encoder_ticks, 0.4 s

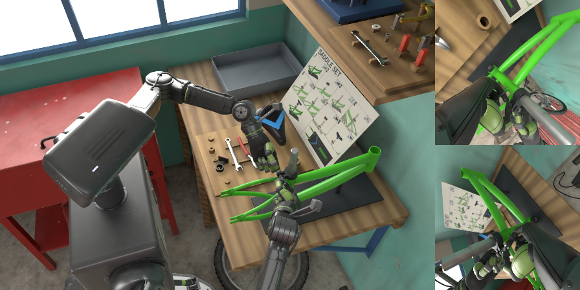R joints 32 15 -43 107 46 -58 129, 474 111 987, 6 100 0, 57 -3 -82, 3, tips 18 34 106, 19 57 107, 7 45 63, -10 43 56, -22 42 51. L joints 63 63 -72 105 111 -48 106, 474 140 989, 1 -99 -11, -33 -11 94, 2, tips 18 -34 106, 18 -58 108, 6 -45 63, -10 -42 56, -22 -42 51. Torso joints 440. Base. Camera 153 -462 1898, 14 64 -75, 96 -28 -5
2416,2217,1554,3262,2576,1391,3511,3,18,34,106,19,57,107,7,45,63,-10,43,56,-22,42,51,2761,2766,1224,3237,3315,1501,3249,2,18,-34,106,18,-58,108,6,-45,63,-10,-42,56,-22,-42,51,440,0,0,2048

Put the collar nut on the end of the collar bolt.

2415,2206,1550,3258,2565,1393,3515,0,19,37,105,20,53,105,7,45,63,-10,42,57,-21,42,51,2761,2766,1224,3238,3315,1501,3250,0,18,-37,104,19,-53,105,6,-45,63,-10,-43,56,-21,-42,51,439,0,0,2048
